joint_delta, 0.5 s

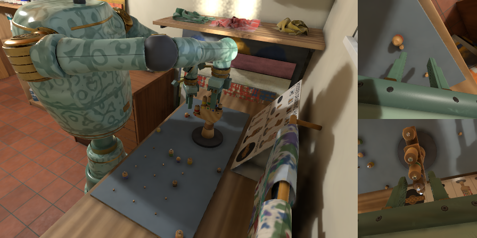R joints 98 -7 -106 56 -105 95 -131, 506 58 201, 0 0 -100, 30 96 0, 42. L joints 49 53 -68 114 95 -106 112, 376 251 63, 0 1 -100, -38 92 1, 41. Torso joints 460. Base. Camera 483 -671 617, -14 81 -58, 98 19 4

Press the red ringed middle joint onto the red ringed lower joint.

R584568520602523550506500 L501498499500500498502500 B500500500
